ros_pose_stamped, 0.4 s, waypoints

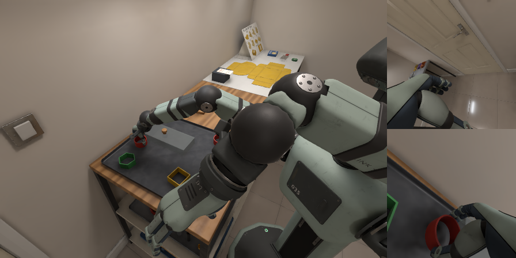R 555 -583 893, 1 0 -100, 36 -93 0, 55, tips 13 6 105, 20 73 105, 5 73 105, -8 34 53. L 520 40 1224, 0 0 -100, -100 0 0, 81, tips 13 10 103, 18 -89 104, 3 -89 105, -11 -90 102. Base. Camera 557 188 1547, -27 -73 -63, -94 35 0
right_pose: {position: {x: 0.5545, y: -0.5833, z: 0.8933}, orientation: {x: 0.983, y: 0.185, z: 0.004, w: 0.001}}
right_gripper: {position: 0.0550}
right_thumb: {thumb_x: 0.0127, thumb_y: 0.0055, thumb_z: 0.1045}
right_index: {index_x: 0.0199, index_y: 0.0730, index_z: 0.1052}
right_middle: {middle_x: 0.0053, middle_y: 0.0732, middle_z: 0.1050}
right_ring: {ring_x: -0.0082, ring_y: 0.0336, ring_z: 0.0531}
left_pose: {position: {x: 0.5199, y: 0.0397, z: 1.2237}, orientation: {x: -0.707, y: 0.707, z: 0.002, w: 0.000}}
left_gripper: {position: 0.0806}
left_thumb: {thumb_x: 0.0126, thumb_y: 0.0103, thumb_z: 0.1033}
left_index: {index_x: 0.0177, index_y: -0.0890, index_z: 0.1043}
left_middle: {middle_x: 0.0033, middle_y: -0.0895, middle_z: 0.1053}
left_ring: {ring_x: -0.0106, ring_y: -0.0901, ring_z: 0.1021}
base: {forward: 0.0000, left: 0.0000, turn_left: 0.000}

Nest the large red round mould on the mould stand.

right_pose: {position: {x: 0.5396, y: -0.5917, z: 0.9568}, orientation: {x: 0.988, y: 0.152, z: 0.004, w: 0.003}}
right_gripper: {position: 0.0400}
right_thumb: {thumb_x: 0.0127, thumb_y: 0.0183, thumb_z: 0.1045}
right_index: {index_x: 0.0199, index_y: 0.0660, index_z: 0.1052}
right_middle: {middle_x: 0.0053, middle_y: 0.0672, middle_z: 0.1050}
right_ring: {ring_x: -0.0082, ring_y: 0.0336, ring_z: 0.0503}
left_pose: {position: {x: 0.5196, y: 0.0399, z: 1.2239}, orientation: {x: -0.707, y: 0.707, z: 0.002, w: 0.000}}
